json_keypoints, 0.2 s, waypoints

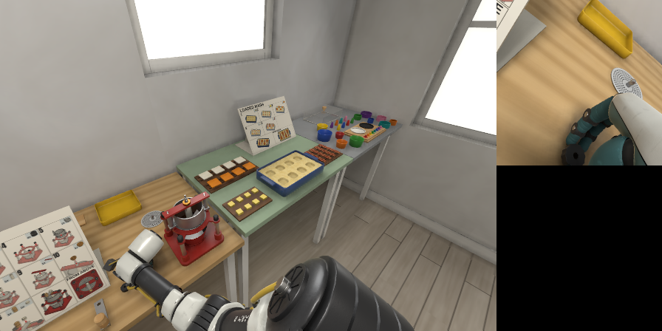R 588 -281 17, 0 0 -100, 93 -36 0, 20, tips 15 26 124, 24 60 125, 7 61 125, -10 43 56, -22 42 51. Base. Camera 38 -79 747, 43 -71 -56, -86 -52 0
{"arm": {"points": [588.2, -281.4, 136.8, 569.6, -273.9, 16.9, 606.6, -288.3, 16.8], "thumb": [14.6, 26.0, 124.4], "index": [24.3, 59.9, 125.4], "middle": [6.6, 61.4, 125.0], "ring": [-10.1, 43.2, 55.9], "little": [-22.0, 41.8, 50.7]}, "base": [0.0, 0.0, 0.000]}

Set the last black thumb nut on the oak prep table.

{"arm": {"points": [588.4, -281.5, 136.8, 576.0, -276.4, 16.9, 600.3, -285.6, 16.8], "thumb": [15.6, 26.0, 124.4], "index": [24.3, 58.9, 125.4], "middle": [6.6, 60.4, 124.9], "ring": [-10.2, 43.5, 55.8], "little": [-21.6, 41.8, 50.7]}, "base": [-0.1, 0.0, 0.000]}
